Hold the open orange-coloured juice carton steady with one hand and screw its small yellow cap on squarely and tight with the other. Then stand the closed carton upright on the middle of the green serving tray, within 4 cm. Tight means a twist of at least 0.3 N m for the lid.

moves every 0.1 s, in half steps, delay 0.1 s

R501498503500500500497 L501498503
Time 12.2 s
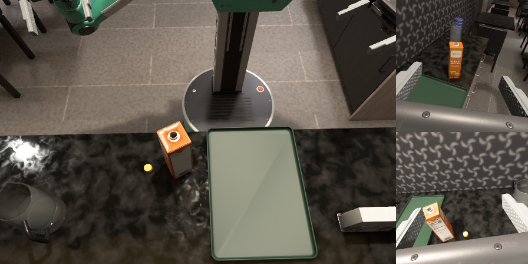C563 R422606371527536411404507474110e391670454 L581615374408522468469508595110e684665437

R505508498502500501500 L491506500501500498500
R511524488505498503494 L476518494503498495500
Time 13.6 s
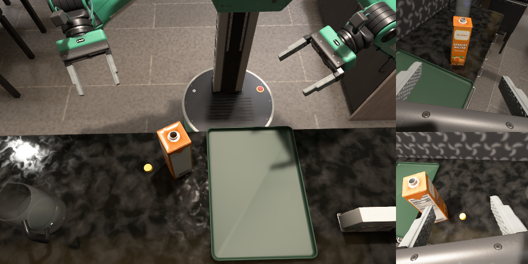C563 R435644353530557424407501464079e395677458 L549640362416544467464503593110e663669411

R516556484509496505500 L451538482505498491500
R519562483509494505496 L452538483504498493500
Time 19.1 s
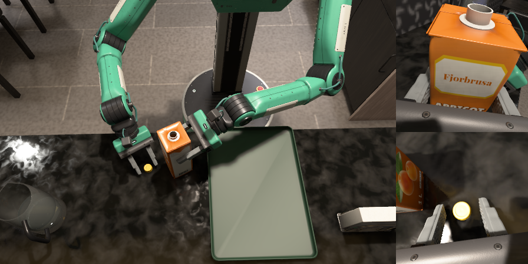C563 R453714330532579448415501448048e411692446 L475683332414529457456501590068e601688400

R501508503
R501498503 L501498503500500500500
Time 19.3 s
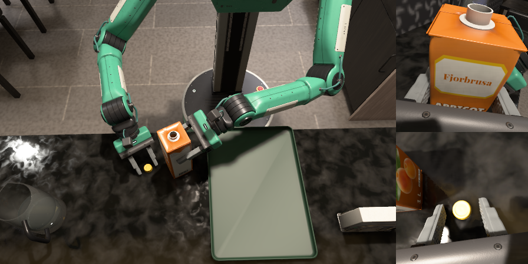C563 R453715330532579448415500448047e411693446 L475683332414529457456501590068e601688400

hold
R502498501
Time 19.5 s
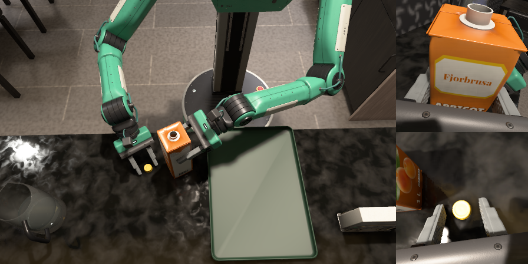C563 R453715330532579448415500448048e411692446 L475683332415529457456501590068e601688400

L503498504500500500504
hold
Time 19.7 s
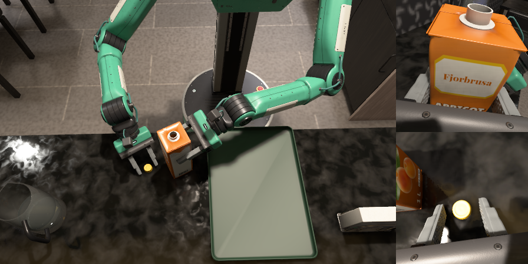C563 R453715330532579448415500448048e411692446 L475683332415529457456501590068e601688400

hold
hold
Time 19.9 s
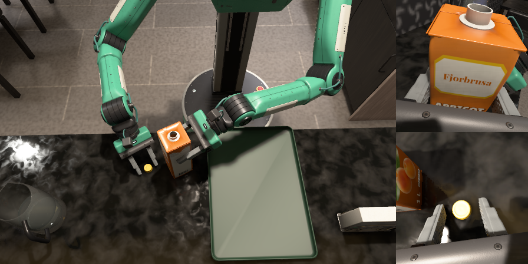C563 R453715330532579448415500448048e411692446 L475683332415529457455501590068e601688400

R502496501
R502494501500500500460
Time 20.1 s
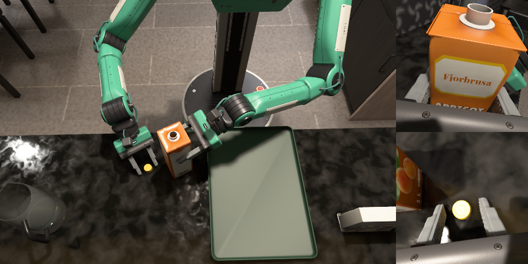C563 R453715330532579448415500448048e411692446 L475683332415529457455501590068e601688400

R501494503500500500460
R503496504500500500464
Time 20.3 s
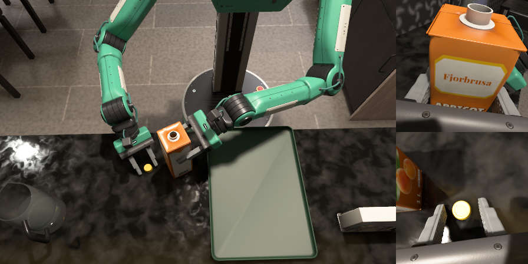C563 R453715330532579448415501448026e411692446 L475683332415529457455501590068e601688400

hold
hold
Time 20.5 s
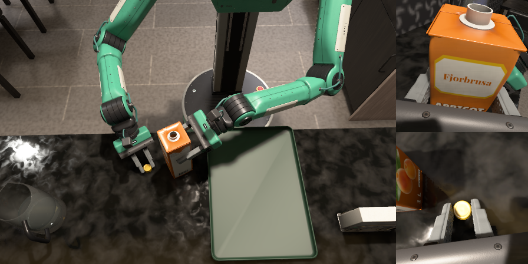C563 R453715330532579448415501448026e411692446 L475683332415529457455501590068e601688400

R502496501
hold
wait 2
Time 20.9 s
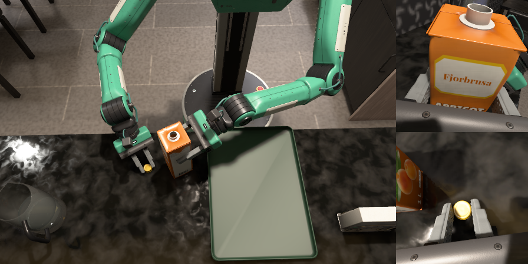C563 R453715330532579448415501448026e411692445 L475683332415529457455501590068e601688400

R501478503
R501454503
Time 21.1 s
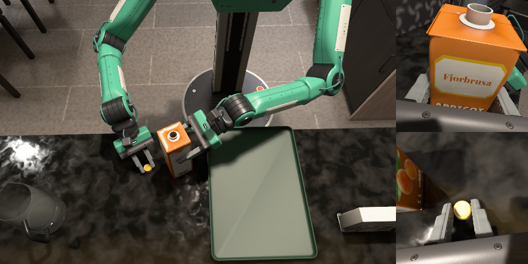C563 R453713330532579448415501448026e411692445 L475683332415529457455501590068e601688400

R501426503499498502500
R502406501499496502500
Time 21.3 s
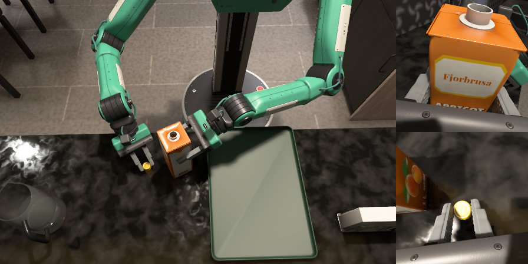C563 R453706330532579448415500448026e409690443 L475683332415529457455501590068e601688400

R504392502500496500500e487470461
R504388502500494500500e489468458
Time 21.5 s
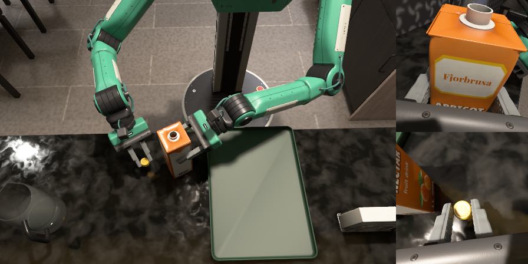C563 R453695330533579448416500446026e407686440 L475683332415529457455501590068e601688400

R504386502500494500500e491464454
R501388503500494500500
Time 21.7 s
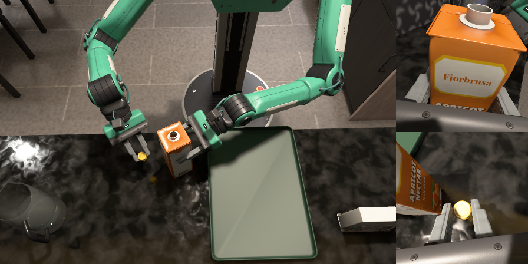C563 R453684330534579449417500445026e406682435 L475683332415529457455501590068e601688400

R503388504500494500500
R505386503500492500500
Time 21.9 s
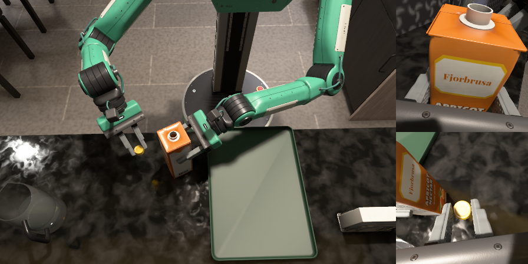C563 R453672330535579450418500443026e405677431 L475683332415529457455501590068e601688400

R509388505500492500500
R517392507500492500500e508460443
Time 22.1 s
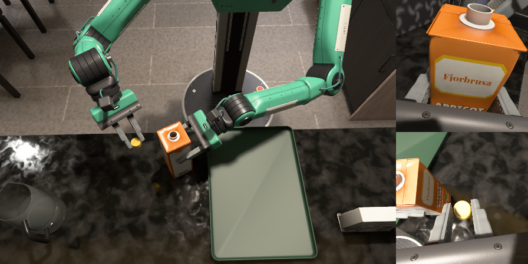C563 R454660330536579451420500440026e404672425 L475683332415529457455501590068e601688400

R535402515498492499500
R556420522498492499500
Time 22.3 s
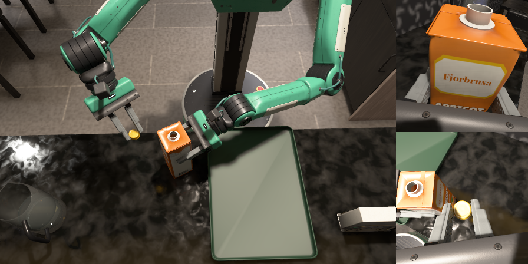C563 R457650331538579452422500438026e405668419 L475683332415529457455501590068e601688400

R571464528500492500500
R578506529500494500500
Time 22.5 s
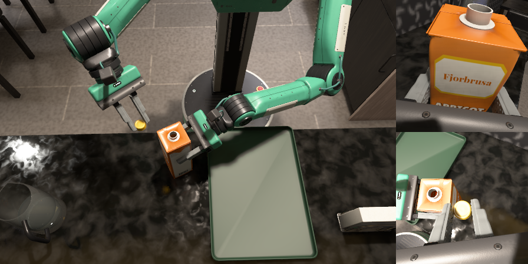C563 R464645334539579453423500436026e407667415 L475683332414529457455501590068e601688400

R564522524500496500500
R547516519500496500500e519520494
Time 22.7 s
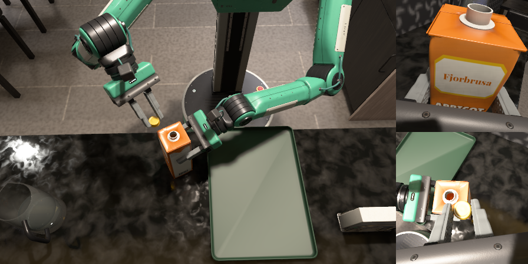C563 R472647336540579453424499435026e409669414 L475683332414529457455501590068e601688400

R524508511e514514496
hold
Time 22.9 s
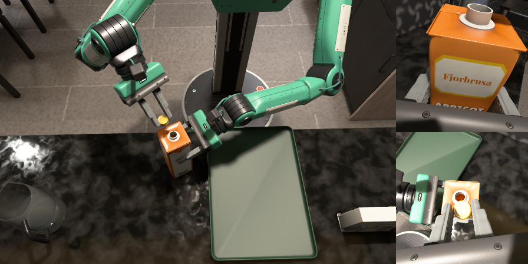C563 R474649337540579454425499434026e411670414 L475683332414529457455501590068e601688400

R503498504
hold
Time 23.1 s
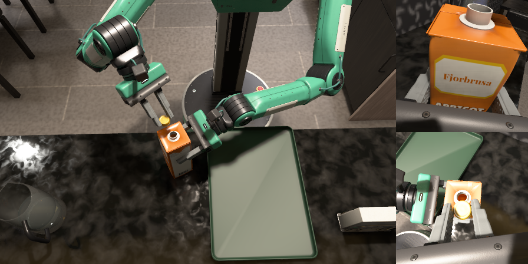C563 R474649337540579454425500434026e411670414 L475683332415529457455501590068e601688400

hold
hold
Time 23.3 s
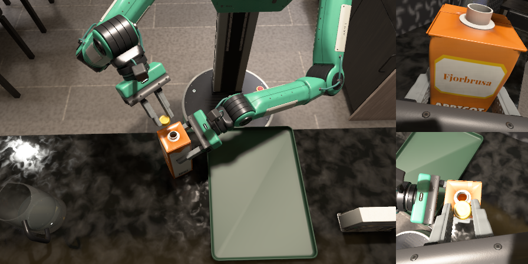C563 R474649337540579454425500434026e411670414 L475683332415529457455501590068e601688400

R512508491
R521520482
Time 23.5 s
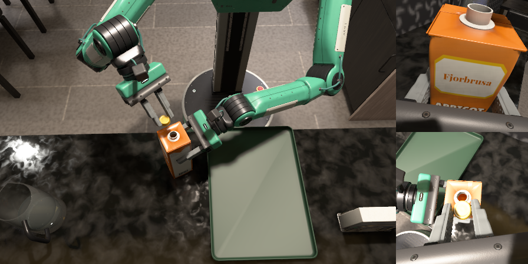C563 R475650337540579454425500434026e412671414 L475683332415529457455501590068e601688400

R526524478
R522522480
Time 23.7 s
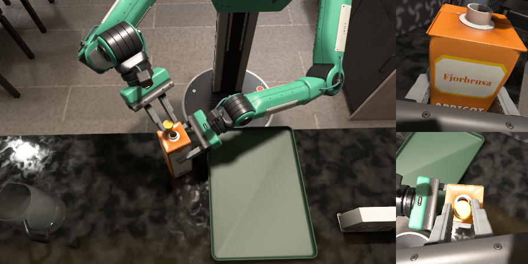C563 R478652334540579454425500434026e413672412 L475683332415529457455501590068e601688400

R515514490
R505508498
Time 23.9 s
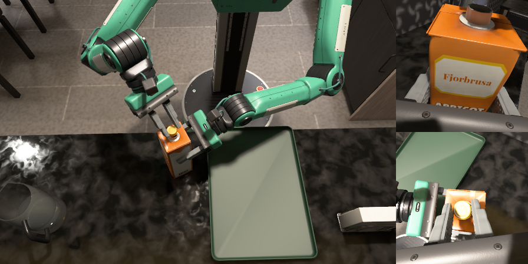C563 R479654332540579454425500434026e415673412 L475683332415529457455501590068e601688400

R503506504
R503504504
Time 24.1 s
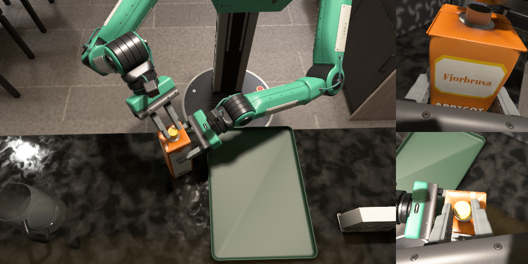C563 R479655332540579454425500434026e414673412 L475683332415529457455501590068e601688400

R501502503
R501502503
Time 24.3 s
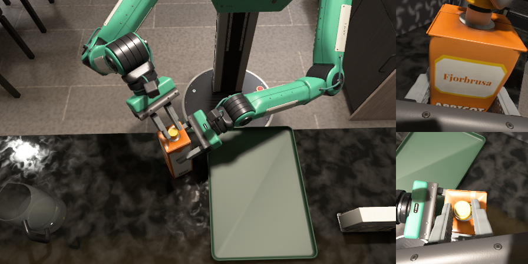C563 R479656332540579454425500434026e414673413 L475683332415529457455501590068e601688400

R501504503
R504506502
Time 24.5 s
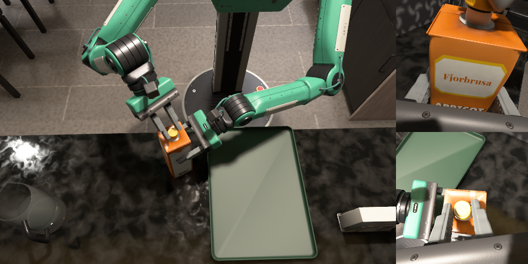C563 R479656332540579454425500434026e414674413 L475683332415529457455501590068e601688400

R504506502
R503504504
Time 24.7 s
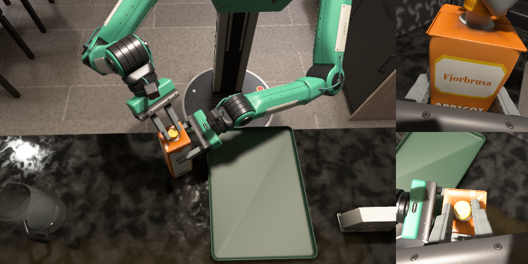C563 R479657332540579454425500434026e414674413 L475683332415529457455501590068e601688400

hold
R501498503
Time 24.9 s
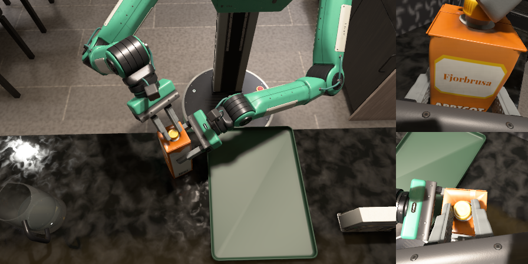C563 R479658332541579454425500434026e414674414 L475683332415529457456501590068e601688400

hold
hold
